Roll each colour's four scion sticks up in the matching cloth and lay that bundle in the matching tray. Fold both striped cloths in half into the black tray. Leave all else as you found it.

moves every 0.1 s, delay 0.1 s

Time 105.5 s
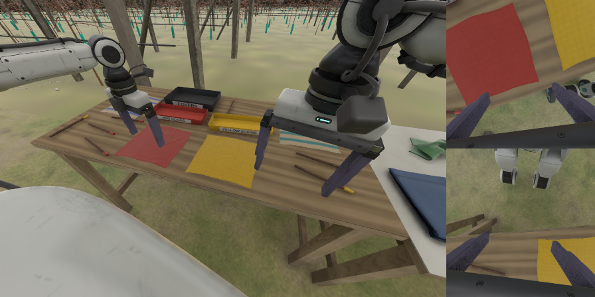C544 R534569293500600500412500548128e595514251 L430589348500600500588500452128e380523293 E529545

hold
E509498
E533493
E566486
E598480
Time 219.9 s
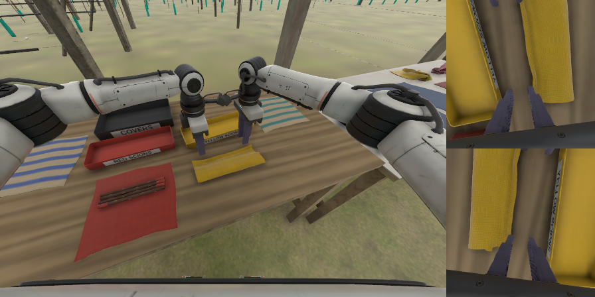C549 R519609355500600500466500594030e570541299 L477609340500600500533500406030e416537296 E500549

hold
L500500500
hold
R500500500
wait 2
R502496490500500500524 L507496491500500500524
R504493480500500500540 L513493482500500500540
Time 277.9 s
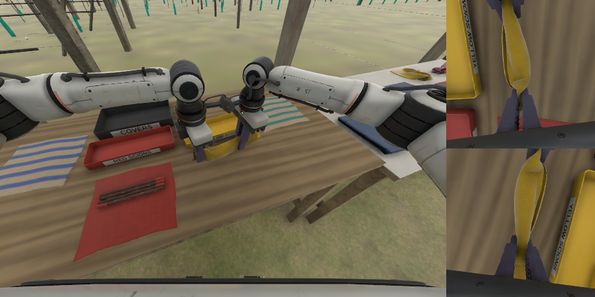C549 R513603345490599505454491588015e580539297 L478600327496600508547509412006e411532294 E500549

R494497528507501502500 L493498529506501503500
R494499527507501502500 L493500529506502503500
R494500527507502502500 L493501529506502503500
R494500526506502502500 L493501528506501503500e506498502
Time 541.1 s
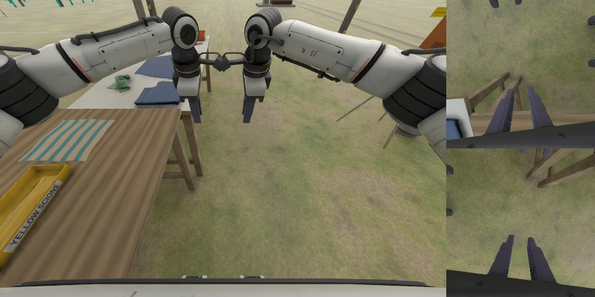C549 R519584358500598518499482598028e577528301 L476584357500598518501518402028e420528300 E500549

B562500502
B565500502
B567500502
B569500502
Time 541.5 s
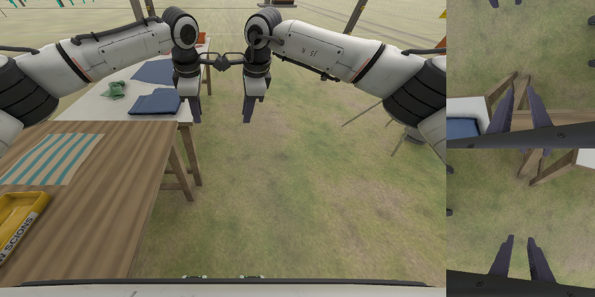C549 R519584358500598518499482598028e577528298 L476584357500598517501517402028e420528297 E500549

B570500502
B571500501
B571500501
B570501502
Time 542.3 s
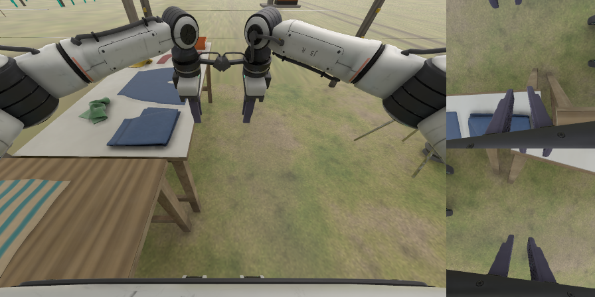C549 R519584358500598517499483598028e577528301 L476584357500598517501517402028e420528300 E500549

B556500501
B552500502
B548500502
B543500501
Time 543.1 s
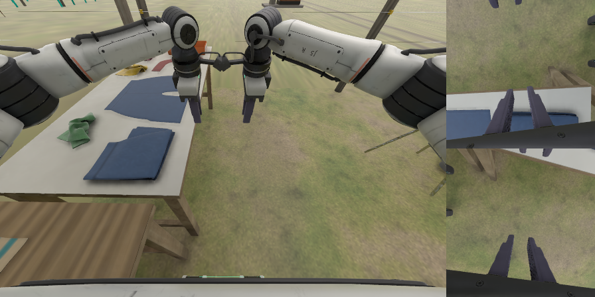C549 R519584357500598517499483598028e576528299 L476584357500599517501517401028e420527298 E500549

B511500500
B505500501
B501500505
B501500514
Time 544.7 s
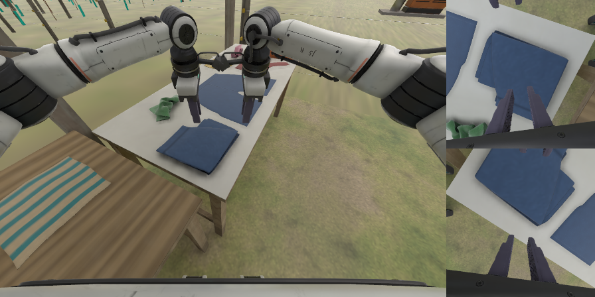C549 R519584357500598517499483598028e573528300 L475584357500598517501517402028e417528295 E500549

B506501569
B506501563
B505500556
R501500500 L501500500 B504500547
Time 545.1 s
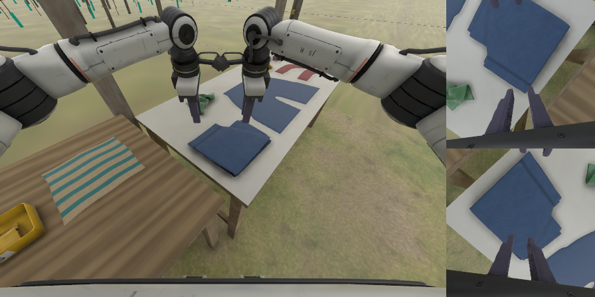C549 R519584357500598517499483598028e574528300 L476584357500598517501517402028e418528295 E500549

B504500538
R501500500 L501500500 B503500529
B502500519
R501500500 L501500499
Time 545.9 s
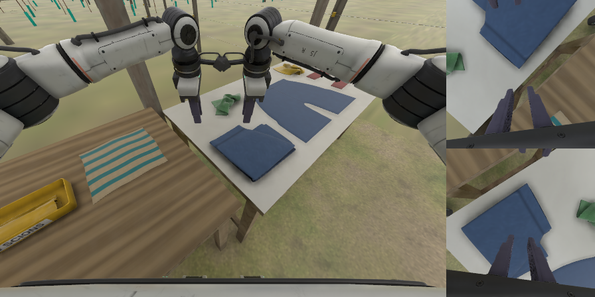C549 R519584358500598518499482598028e576528298 L476584357500598517501517402028e420528297 E500549

B501500506
B501500508
L500500501 B501500510
B501500511
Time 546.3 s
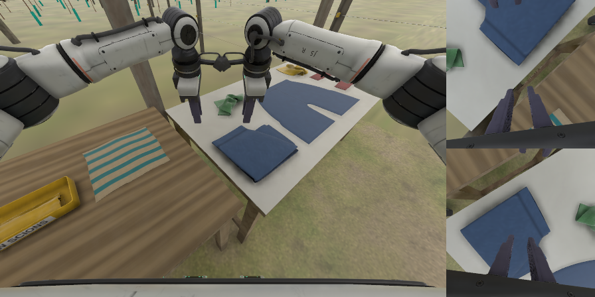C549 R519584358500598518499482598028e576528298 L476584357500598517501517402028e419528297 E500549

B501500511
B501500512
B501500514
B501500515
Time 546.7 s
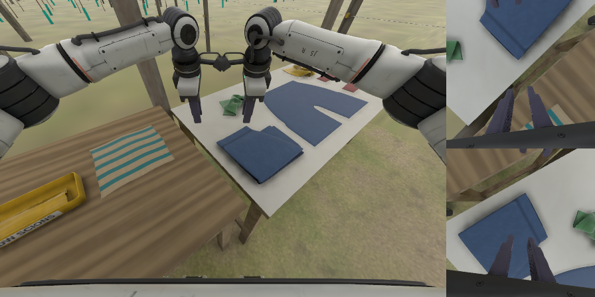C549 R519584358500598518499482598028e576528298 L476584357500598517501517402028e419528297 E500549

B501500515
B502500516
B502500517
B502500517
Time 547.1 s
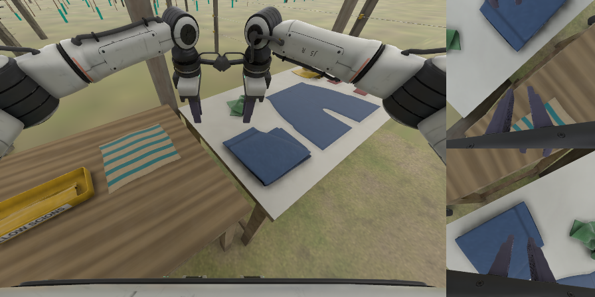C549 R519584358500598518499482598028e577528298 L476584357500598517501517402028e420528297 E500549

B501500517
B501500517
B501500517
B502500517
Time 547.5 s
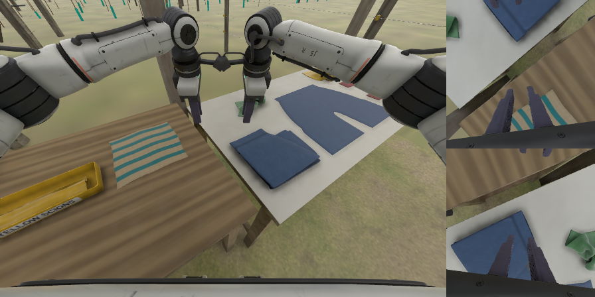C549 R519584358500598518499482598028e576528298 L476584357500598517501517402028e419528297 E500549

B502500517
B502500516
B501500516
B501500515
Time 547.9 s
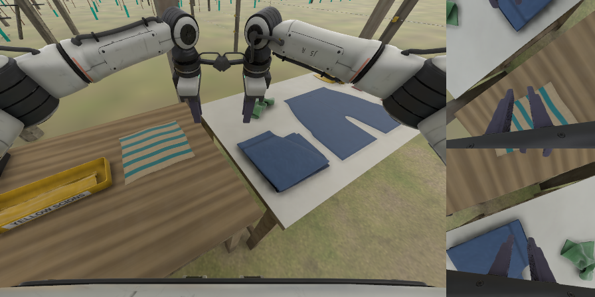C549 R519584358500598518499482598028e576528298 L476584357500598517501517402028e419528296 E500549

B501500514
B501500514
B501500513
B501500511
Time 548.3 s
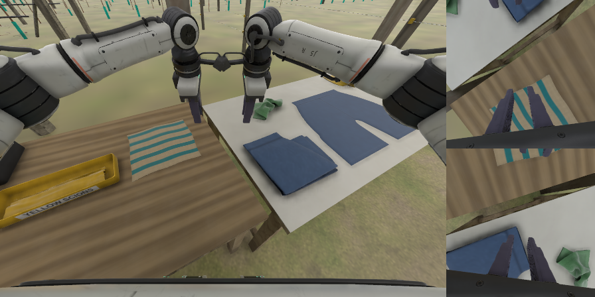C549 R519584358500598518499482598028e577528298 L476584357500598517501517402028e420528297 E500549

B501500510
R500500500 B501500509
B501500508
B501500506
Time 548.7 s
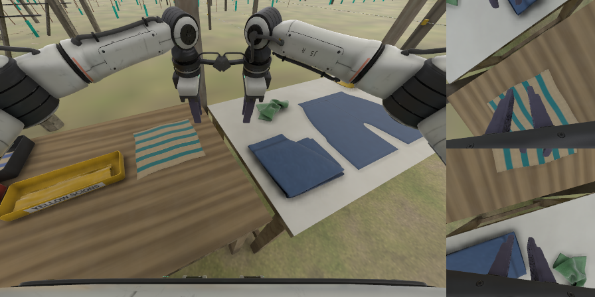C549 R519584358500598518499482598028e576528298 L476584357500598517501517402028e420528297 E500549

B501500505
B500500504
hold
hold
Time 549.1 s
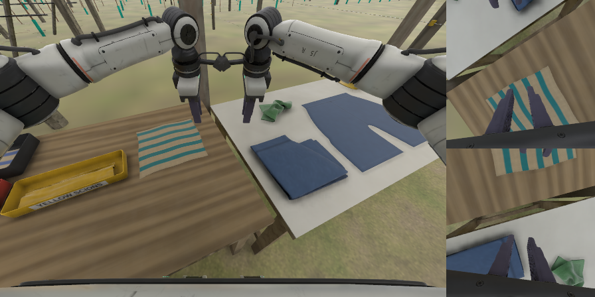C549 R519584358500598517499482598028e577528298 L476584357500598517501517402028e420528297 E500549

hold
hold
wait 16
B500500503
B500500513
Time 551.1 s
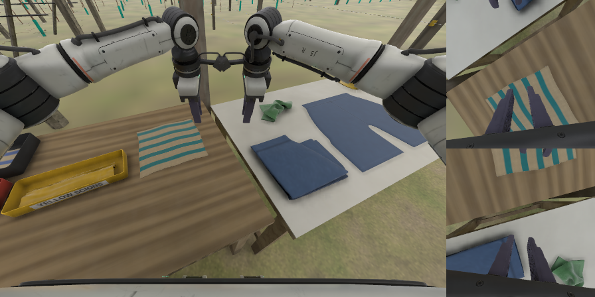C549 R519584358500598518499482598028e576528298 L476584357500598517501517402028e420528297 E500549

B500500528
R498500500 L498500500 B500500543
B500500556
B500500564
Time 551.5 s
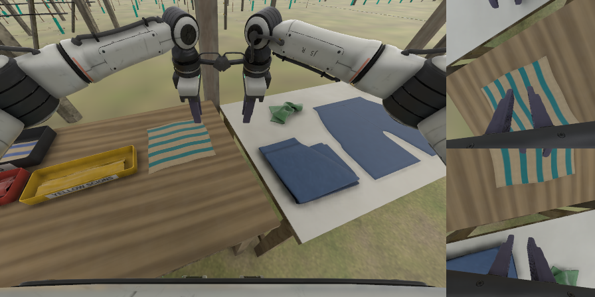C549 R519584358499598517499483598028e574528300 L476584357499598517501517402028e417528295 E500549

R499500500 B500500567
L500500499 B500500565
B500500559
L500500500 B500500549
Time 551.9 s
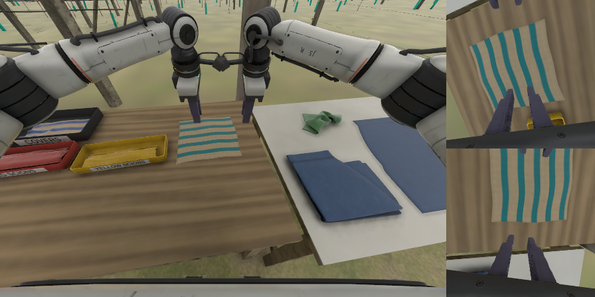C549 R519584358500598517499483598028e574528299 L476584357500598517501517402028e417528295 E500549

B500500536
R501500500 L501500500 B500500520
R502500500 L502500500
hold
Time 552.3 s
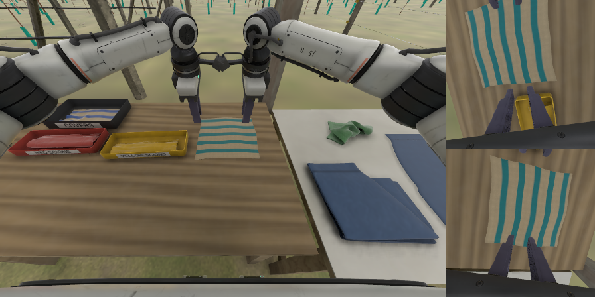C549 R519584358500598517499483598028e576528298 L476584357500598517501517402028e420528297 E500549

hold
R500500500 L500500500
hold
hold
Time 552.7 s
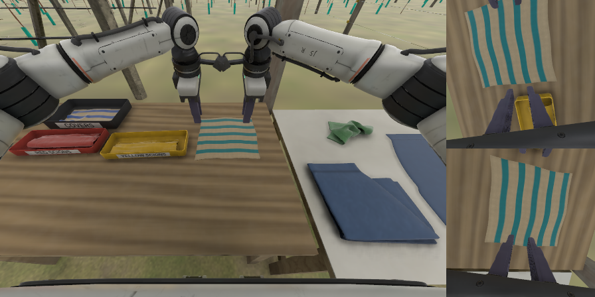C549 R519584358500598518499482598028e577528298 L476584357500598517501517402028e420528297 E500549

L479501501500500500503
L458501503499499500507
L449503503
L451504503499499500510
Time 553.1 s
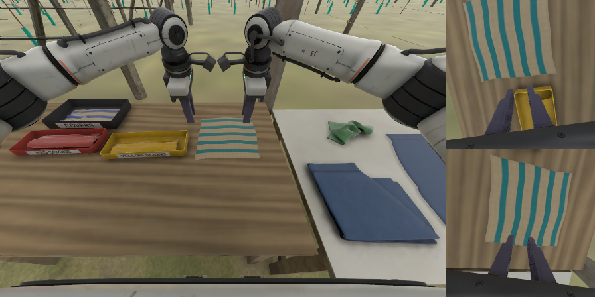C549 R519584358500598518499482598028e577528298 L462585358500599517502517401035e410529294 E500549

L453505503499499500500e473501488
L455506503499499500504
L458507504499499500500
L463507504498499500504
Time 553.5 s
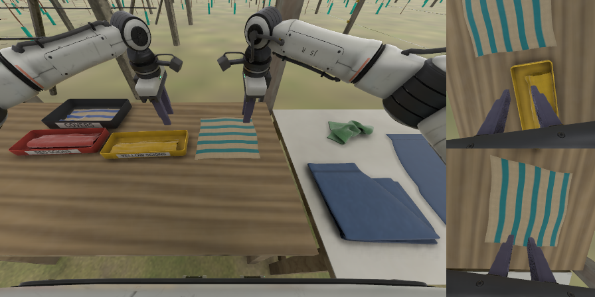C549 R519584358499598518499482598028e577528298 L444586359500599515503515401043e399530288 E500549

L468508504
L472510504499499501503
L474512504499499501500
L476514504499499500503
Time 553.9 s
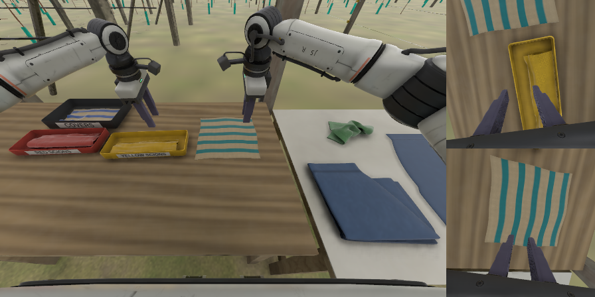C549 R519584358500598518499482598028e577528298 L429591361499599513504513401050e395533286 E500549

L479516504499499500500
L481517504499499500503
L484519503
L488519502499500500500e498504498
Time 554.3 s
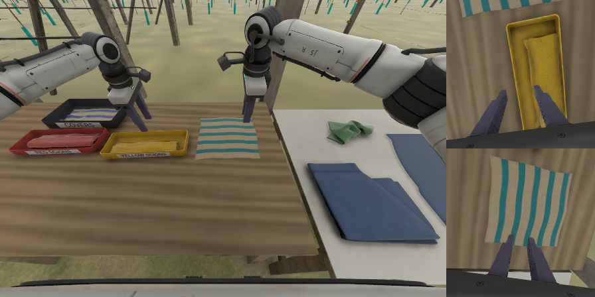C549 R519584358500598518499482598028e576528298 L421598363500599511506511401056e393536285 E500549

L494511501
L499503501
hold
hold
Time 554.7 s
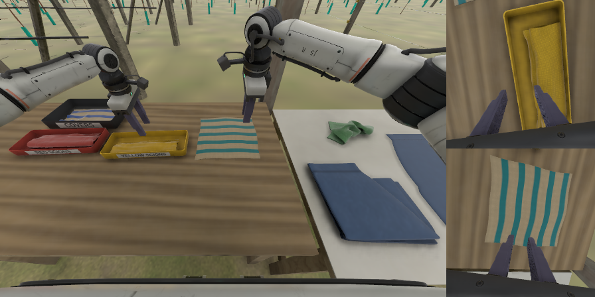C549 R519584358500598518499482598028e576528298 L418602363500599510506510401056e393537285 E500549

L500509501
L500519501
L500521502
L500517502
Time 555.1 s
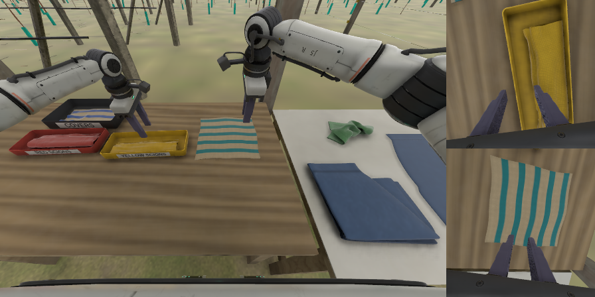C549 R519584358500598518499482598028e576528298 L418607363500599510506510401056e394540286 E500549

L500514501
L500511500
L500510500
L500508500
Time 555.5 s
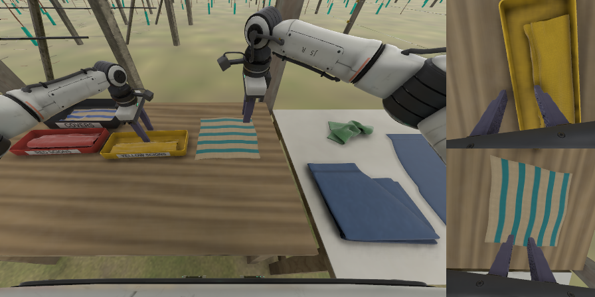C549 R519584358500598518499482598028e576528298 L418613364500599510506510401056e395542286 E500549

L501505500
L501504500
hold
L500503500
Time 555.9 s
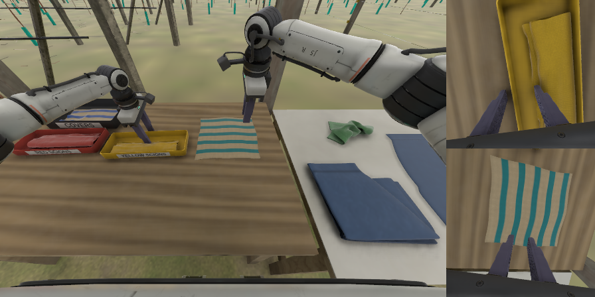C549 R519584358500598518499482598028e576528298 L418615364500599511506511401056e395543286 E500549

hold
hold
L500503503
L500503506
L500503508
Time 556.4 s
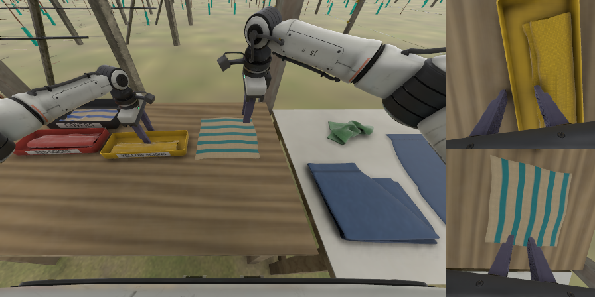C549 R519584358500598518499482598028e576528298 L418615365500599510505510401056e396543287 E500549

L499503508
L499503508
L499503508
L499503508
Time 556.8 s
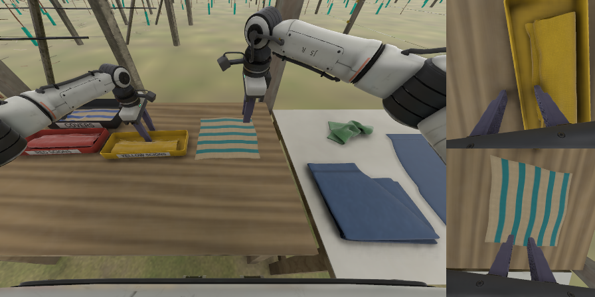C549 R519584358500598518499482598028e576528298 L418615368500600510506510401056e400543289 E500549

L499503508
L499503508
L499503508
hold
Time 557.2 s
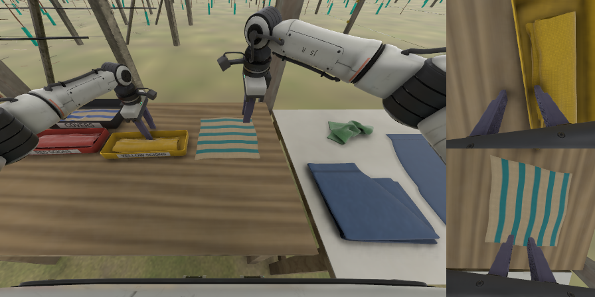C549 R519584358500598518499482598028e576528298 L418615371500600510506510401056e404543291 E500549

hold
hold
L499496501
L499489501
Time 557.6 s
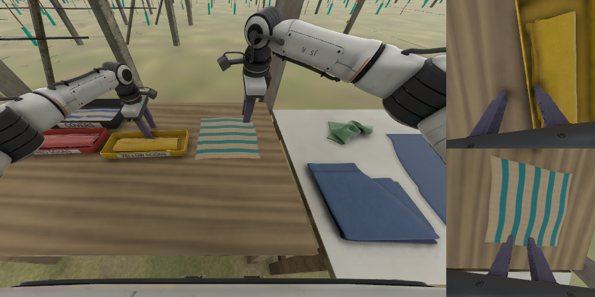C549 R519584358500598518499482598028e576528298 L418614371500600510506510401056e404543291 E500549

L500483499
L501480496499500500497
L500482492
L500485490499500500500
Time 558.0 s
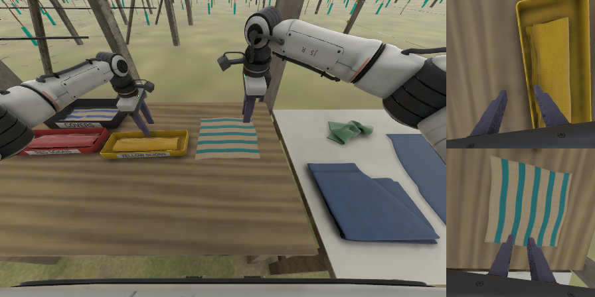C549 R519584358500598518499482598028e576528298 L418607370500600509506510401056e401539290 E500549

L500491489498500500484e492491496
L501497489498500500473e494494498
L501500490498500500500
L500501490498500500487
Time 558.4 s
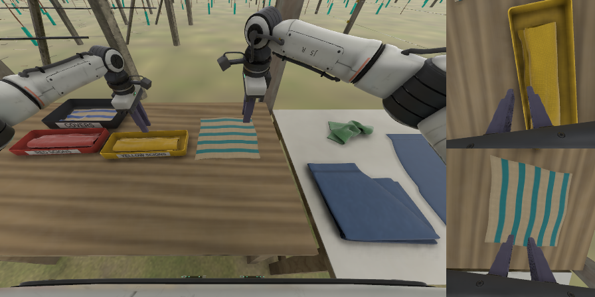C549 R519584358500598517499483598028e576528298 L418604365499600507505507400027e398537288 E500549

L500500491498500499500
L500500491498500499486
L500500491498500500500
L500500491498500500500
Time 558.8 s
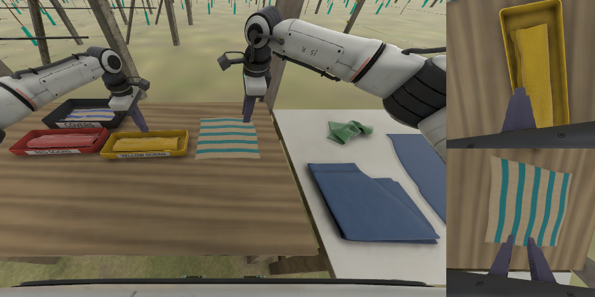C549 R519584358500598518499482598028e576528298 L418604360500600504506504400000e395537286 E500549

hold
hold
hold
hold
L501506494499500500500
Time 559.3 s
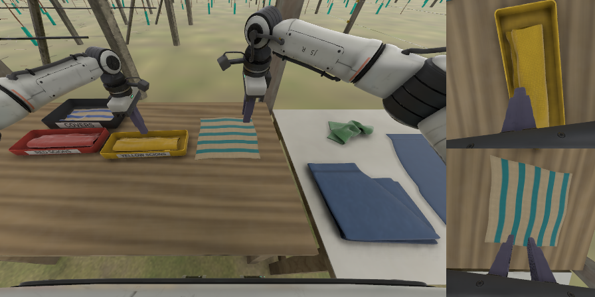C549 R519584358500598518499482598028e576528298 L418604360500600503506503400000e395537286 E500549

L501511489498500500500
L499512490498500500500
L499510494498500500500
L500509496
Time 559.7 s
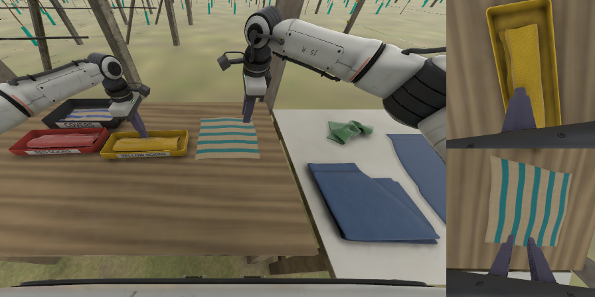C549 R519584358500598518499482598028e576528298 L418608356500600501506501400000e393539285 E500549

L501508498
L500507499
L500506500
L500505500
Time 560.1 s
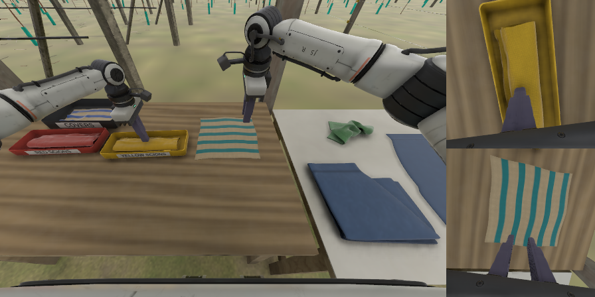C549 R519584358500598518499482598028e576528298 L418612355500600500506500400000e393541284 E500549

L500504499
hold
hold
L500502500
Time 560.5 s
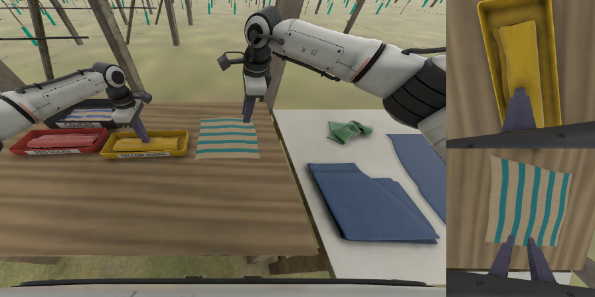C549 R519584358500598518499482598028e576528298 L418612355500600500506500400000e393541284 E500549

hold
hold
L500502496
L501502493
